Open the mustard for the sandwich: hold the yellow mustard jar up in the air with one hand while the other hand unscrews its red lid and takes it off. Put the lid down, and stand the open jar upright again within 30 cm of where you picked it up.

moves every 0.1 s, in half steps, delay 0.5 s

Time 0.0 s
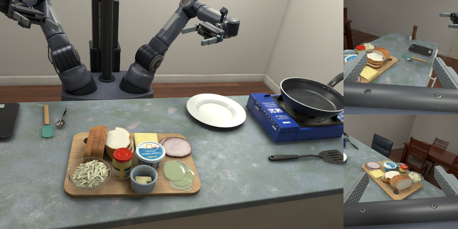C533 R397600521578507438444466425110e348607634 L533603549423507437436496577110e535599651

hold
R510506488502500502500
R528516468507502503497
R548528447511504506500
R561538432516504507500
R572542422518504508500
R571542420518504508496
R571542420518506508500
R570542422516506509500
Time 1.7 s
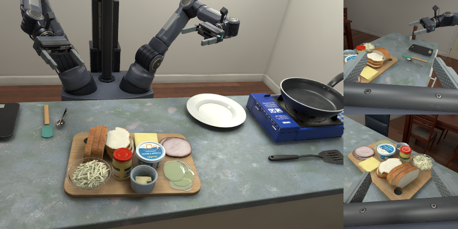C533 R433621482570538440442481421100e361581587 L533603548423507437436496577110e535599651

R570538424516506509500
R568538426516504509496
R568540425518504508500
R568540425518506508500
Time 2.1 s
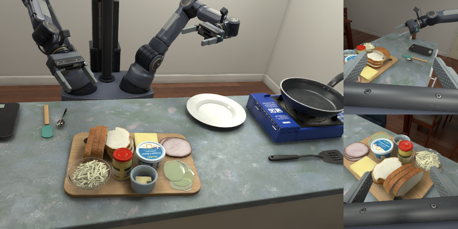C533 R446629467566548442440487421096e369580570 L533603548423507437436496577110e535599651

R565536429516506507500
R558530437514504507500
R545524450509504506500
R531518465507502503497
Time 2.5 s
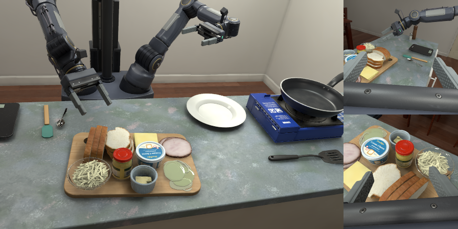C533 R463639449560561448438494421092e391585546 L533603548423507437436496577110e535599651

R516510480504502501500
hold
hold
hold
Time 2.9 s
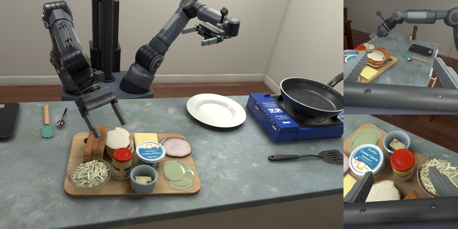C533 R476647435555570454436499423092e409596532 L533603548423507437436496577110e535599651

hold
hold
hold
hold
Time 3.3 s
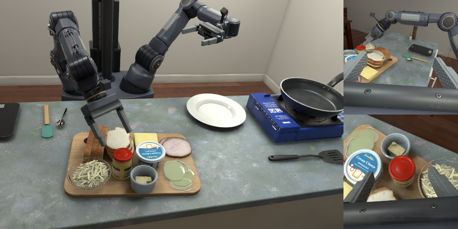C533 R479648433554571455435500424089e412599530 L533603548423507437436496577110e535599651

R496496501
R494496501
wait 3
R509516492500500500497
R521534483500500500494
R526542478
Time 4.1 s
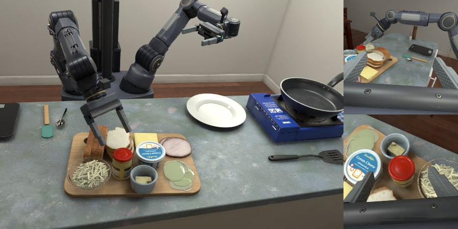C533 R478648433554571454435500424089e412599530 L533603548423507437436496577110e535599651

R525538481500500500491
R519532484
R512524489
R505512493498500498500
hold
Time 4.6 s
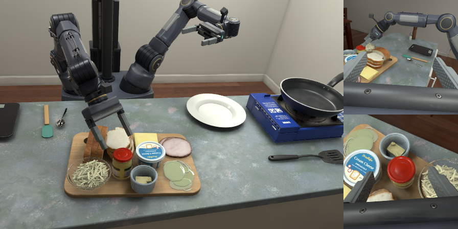C533 R481653430554571455435500424089e415604526 L533603548423507437436496577110e535599651

hold
R498498502500500500460
R498498502500500500460
R498498502500500500460
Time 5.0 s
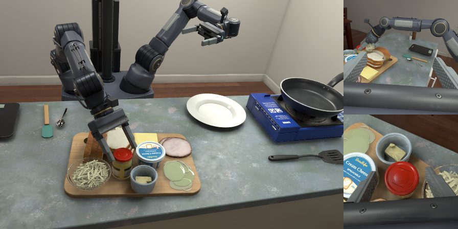C533 R485659427554571455435500424080e418609523 L533603548423507437436496577110e535599651

R496498503500500500460
R496498503500500500460
R496498503500500500490
R498498502500500500490
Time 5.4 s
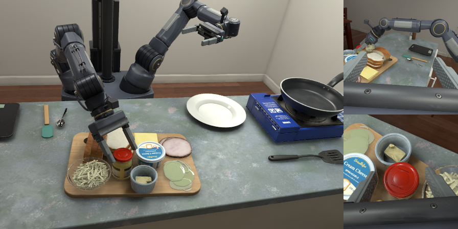C533 R486659427554571454435500424079e418609523 L533603548423507437436496577110e535599651

R498498502500500500490
hold
hold
hold
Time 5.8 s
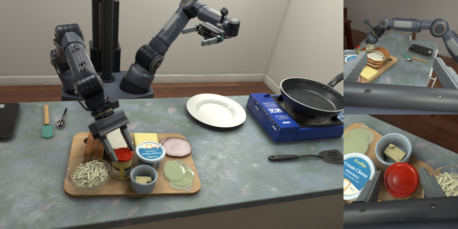C533 R485659427554571454435500424061e418608523 L533603548423507437436496577110e535599651

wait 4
R496470503 L481510490502498498500
R496440503 L464522475503496495500
R495412505 L445532462505494493500
R494404509 L433538453505492493500
R493398518 L428544448505492493500
R490406533500498498500 L430544447506492491497
R486432562500494498500 L430544449506492491500e495484477
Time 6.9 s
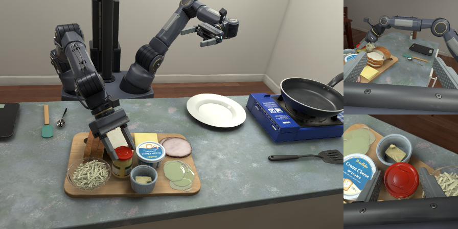C533 R486656427554571455435500424061e419608523 L531604547423508436436496576110e535599651

R480462592500492500500 L430544449506490491496
R476484611500490500500 L430544449505490493500
R475496614500490500500 L430544449505492493500
R477500613500488500500 L430544447506492491500
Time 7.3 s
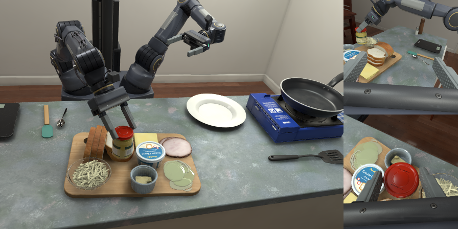C533 R485637429554571454435500424061e419606526 L518613536427514433432496573110e532595649

R477500615502488500500 L432544447506490491500
R475498617502488500500 L430544447504490491500
R477498615500488502500 L432542449505492493496
R480498608500490500500 L438536450505494495500
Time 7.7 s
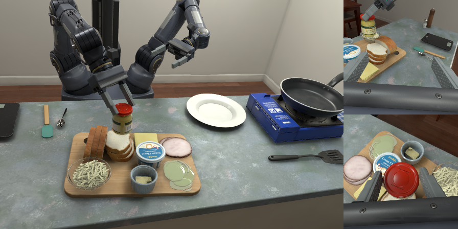C533 R481630449557570457440500420061e410591539 L504623525433521429427497568106e530592643

R481498596500492500500 L449528453503496495494
R485498573502492500500 L464518463
R490498549 L479510476
R496498527 L489504488
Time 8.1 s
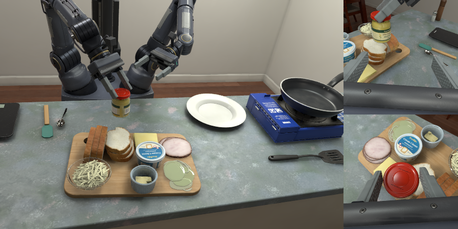C533 R476630475560571463448500415061e393579559 L488633512439529426423499564106e523583627

L495500497
hold
hold
hold
